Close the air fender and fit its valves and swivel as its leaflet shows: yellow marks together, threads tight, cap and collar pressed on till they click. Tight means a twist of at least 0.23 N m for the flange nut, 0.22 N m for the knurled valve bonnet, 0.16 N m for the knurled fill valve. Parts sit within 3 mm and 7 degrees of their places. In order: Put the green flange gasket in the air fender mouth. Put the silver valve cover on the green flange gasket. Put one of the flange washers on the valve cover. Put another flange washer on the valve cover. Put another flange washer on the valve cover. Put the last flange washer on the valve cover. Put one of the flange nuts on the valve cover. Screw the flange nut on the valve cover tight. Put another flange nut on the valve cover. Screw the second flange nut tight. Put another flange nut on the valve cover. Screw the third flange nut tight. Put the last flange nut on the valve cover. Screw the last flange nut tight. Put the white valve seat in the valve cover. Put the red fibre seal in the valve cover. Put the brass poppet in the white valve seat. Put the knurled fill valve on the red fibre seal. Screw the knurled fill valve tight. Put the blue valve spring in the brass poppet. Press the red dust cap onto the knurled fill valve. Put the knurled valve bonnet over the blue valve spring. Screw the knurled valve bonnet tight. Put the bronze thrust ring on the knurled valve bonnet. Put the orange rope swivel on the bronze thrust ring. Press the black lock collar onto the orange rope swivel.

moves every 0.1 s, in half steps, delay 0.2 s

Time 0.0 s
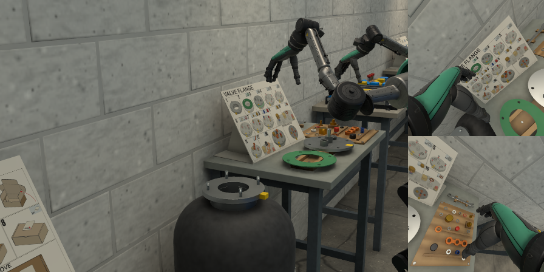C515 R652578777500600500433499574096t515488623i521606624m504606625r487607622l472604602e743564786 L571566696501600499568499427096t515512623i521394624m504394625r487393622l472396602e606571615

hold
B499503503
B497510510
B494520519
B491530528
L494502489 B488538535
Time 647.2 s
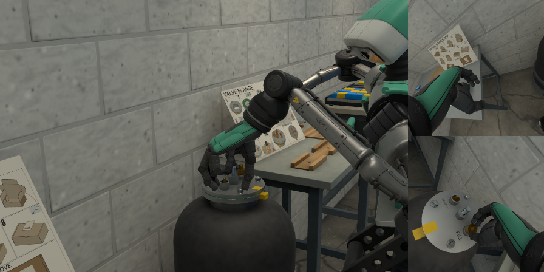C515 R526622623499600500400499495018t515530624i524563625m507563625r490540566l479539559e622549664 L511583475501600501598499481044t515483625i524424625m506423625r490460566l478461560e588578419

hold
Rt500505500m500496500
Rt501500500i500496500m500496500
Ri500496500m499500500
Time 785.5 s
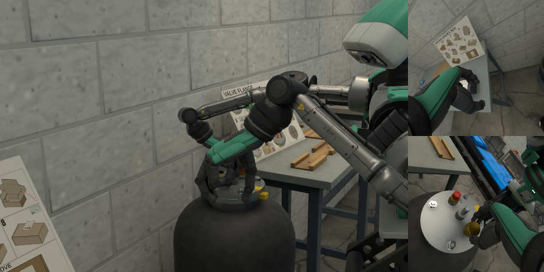C515 R512623601500600502600500502033t510522624i525569625m506570625r490542556l478541551e565560612 L510583459501600501599499484044t515483625i524424625m506423625r490460566l478461560e588578405

R500500498500520500500
R500500500500520500500
R500500500498516500500t512531490i496484495
R500500498498510500500
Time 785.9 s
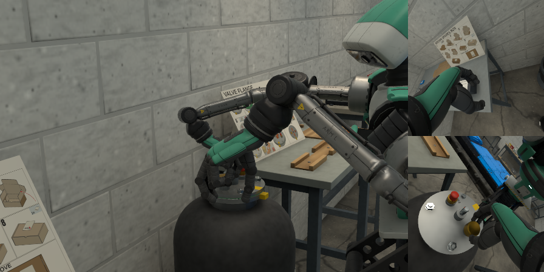C515 R512623601500600502600500493033t511522624i525569625m506570625r490543556l478542550e565561613 L510583459501600501599499484044t515483625i524424625m506423625r490460566l478461560e588578405

R500498498
hold
hold
R500500498502510500500
R500500498502518500500
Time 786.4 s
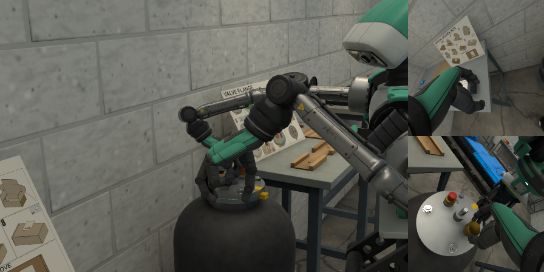C515 R512623601501600501599499488033t514522624i524569625m506570625r490543556l478542550e565562613 L510583459501600501599499484044t515483625i524424625m506423625r490460566l478461560e588578405

R500498498500520500500
R500498498498520500500
R500500498500514500500
hold
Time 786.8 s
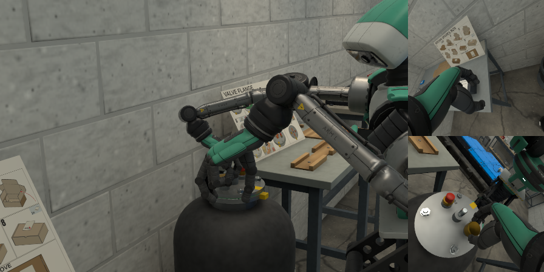C515 R512623601501600501598499479033t514522624i524569625m507570625r490543556l478542550e565562614 L510583459501600501599499484044t515483625i524424625m506423625r490460566l478461560e588578405

hold
R498500498500510500500
R498498498500518500500
R500498498500522500500
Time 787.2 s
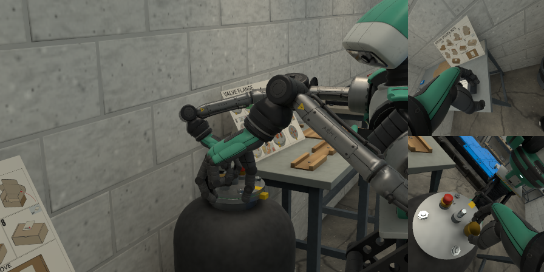C515 R512623601501600501597499474033t514522624i524569625m507570625r490543556l478542550e566562614 L510583459501600501599499484044t515483625i524424625m506423625r490460566l478461560e588578405

R500500498500520500500t511531489
R498500498500514500500
hold
R499500496500504502500
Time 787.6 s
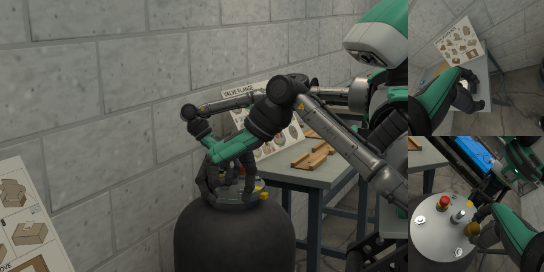C515 R512623601502600501593499463033t513522624i524568625m507570625r490543556l478542550e566563616 L510583459501600501599499484044t515483625i524424625m506423625r490460566l478461560e588578405

hold
hold
R498500498500510500500t512532489i497485496
R498500498500518500500
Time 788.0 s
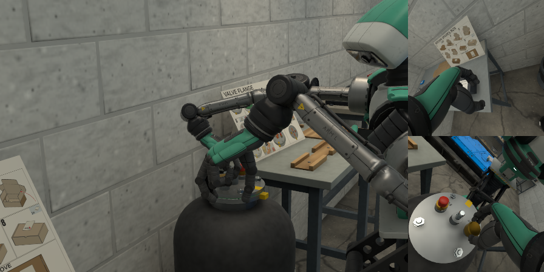C515 R512623601501600501592499461033t513521624i524568625m507570625r490543556l478542550e567563616 L511583459501600501599499484044t515483625i524424625m506423625r490460566l478461560e588578405

R498500498500522500500
R499500496500522502500
hold
R495498493t498526492m499483494
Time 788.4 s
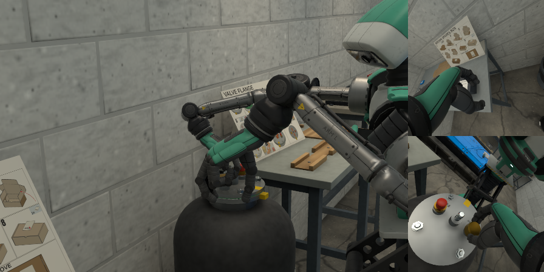C515 R512623602502600501588499453032t518522624i523568625m507571625r490543556l478542550e567563617 L511583459501600501599499484044t515483625i524424625m506423625r490460566l478461560e588578405

Rt493522493
Rt489517494i499489496m500486494
Rt492513496m500486495
Rt491506499i500495498m500491496r500499502l500499501
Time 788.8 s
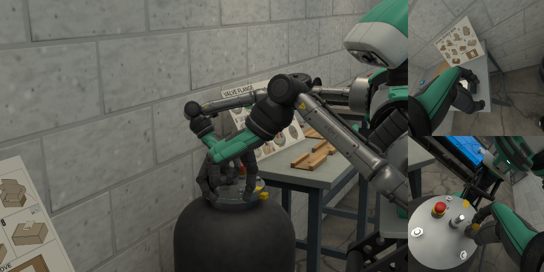C515 R513622602501600501585499448015t530537620i522565625m506570625r490543556l478542550e569563619 L511583459501600501599499484044t515483625i524424625m506423625r490460566l478461560e588578405

Rt489491503i500505500m500500499r500498506l501499503
Rt488480505i501511501m500507500r500497507l501498507
Rt487477504i501512501m500507500r500499507l501499505
Rt485476503m500507500
Rt484485500i500503500m500502500r500501503l500500502
